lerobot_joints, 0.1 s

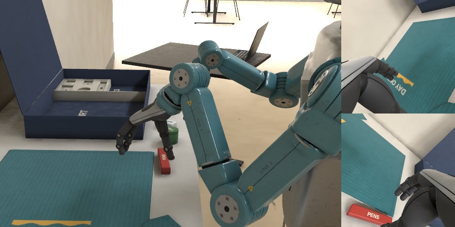R joints 38 38 -24 111 36 -87 26, 523 -257 178, 0 0 -100, 99 12 0, 62, tips 15 8 124, 21 84 126, 4 85 125. L joints 34 -4 -24 122 -8 -115 20, 467 99 217, 0 0 -100, -100 0 0, 96, tips 15 12 123, 21 -106 124, 4 -106 125. Torso joints 343. Base. Camera 83 1052 690, 30 -89 -34, -94 -33 2
{"right_j1.pos": 38.2, "right_j2.pos": 38.3, "right_j3.pos": -24.4, "right_j4.pos": 111.3, "right_j5.pos": 35.8, "right_j6.pos": -86.9, "right_j7.pos": 26.0, "right_grip.pos": 64, "right_thumb_x.pos": 15.2, "right_thumb_y.pos": 8.3, "right_thumb_z.pos": 124.4, "right_index_x.pos": 21.1, "right_index_y.pos": 84.5, "right_index_z.pos": 125.6, "right_middle_x.pos": 4.1, "right_middle_y.pos": 85.1, "right_middle_z.pos": 125.4, "left_j1.pos": 34.1, "left_j2.pos": -3.7, "left_j3.pos": -24.2, "left_j4.pos": 121.7, "left_j5.pos": -7.6, "left_j6.pos": -115.1, "left_j7.pos": 20.3, "left_grip.pos": 100, "left_thumb_x.pos": 15.2, "left_thumb_y.pos": 12.0, "left_thumb_z.pos": 123.1, "left_index_x.pos": 21.2, "left_index_y.pos": -105.7, "left_index_z.pos": 124.2, "left_middle_x.pos": 4.1, "left_middle_y.pos": -106.2, "left_middle_z.pos": 125.3, "t1.pos": 342.8, "forward.pos": 0.0, "left.pos": 0.0, "turn_left.pos": 0.0}

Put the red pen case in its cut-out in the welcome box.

{"right_j1.pos": 36.6, "right_j2.pos": 38.6, "right_j3.pos": -24.9, "right_j4.pos": 107.4, "right_j5.pos": 37.5, "right_j6.pos": -81.1, "right_j7.pos": 20.5, "right_grip.pos": 55, "right_thumb_x.pos": 15.2, "right_thumb_y.pos": 20.3, "right_thumb_z.pos": 124.4, "right_index_x.pos": 21.1, "right_index_y.pos": 78.5, "right_index_z.pos": 125.6, "right_middle_x.pos": 4.1, "right_middle_y.pos": 82.1, "right_middle_z.pos": 125.4, "left_j1.pos": 34.1, "left_j2.pos": -3.7, "left_j3.pos": -24.2, "left_j4.pos": 121.7, "left_j5.pos": -7.6, "left_j6.pos": -115.1, "left_j7.pos": 20.3, "left_grip.pos": 100, "left_thumb_x.pos": 15.2, "left_thumb_y.pos": 12.0, "left_thumb_z.pos": 123.1, "left_index_x.pos": 21.2, "left_index_y.pos": -105.7, "left_index_z.pos": 124.2, "left_middle_x.pos": 4.1, "left_middle_y.pos": -106.2, "left_middle_z.pos": 125.3, "t1.pos": 342.8, "forward.pos": 0.0, "left.pos": 0.0, "turn_left.pos": 0.0}
